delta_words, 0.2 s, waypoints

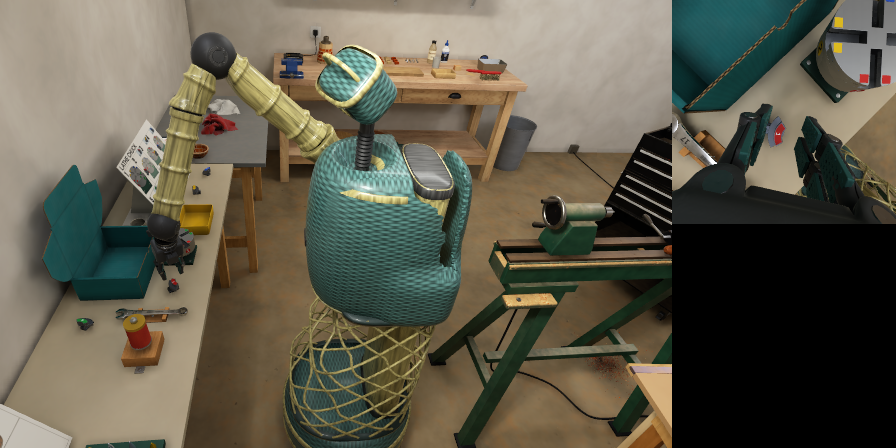R -481 969 991, -16 96 22, 81 0 59, 42. Base. Camera 1054, 4 61 80, 100 -6 0

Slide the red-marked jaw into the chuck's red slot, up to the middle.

R left 1 down 1 near 1 ccw 2
